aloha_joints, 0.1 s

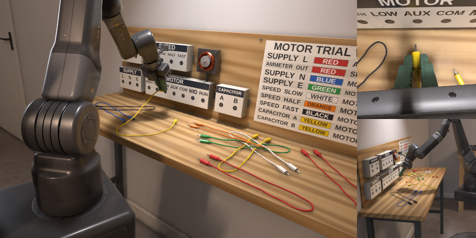R joints -48 32 96 -31 26 50, 521 346 942, 49 20 -85, 38 -92 1, 12. Torso joints 396. Base. Camera -32 -545 1187, 55 76 -34, 82 -57 5
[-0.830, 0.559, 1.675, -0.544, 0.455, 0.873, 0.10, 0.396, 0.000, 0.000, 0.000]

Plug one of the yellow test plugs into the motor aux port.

[-0.818, 0.610, 1.709, -0.804, 0.382, 1.179, 0.00, 0.396, 0.000, 0.000, 0.000]
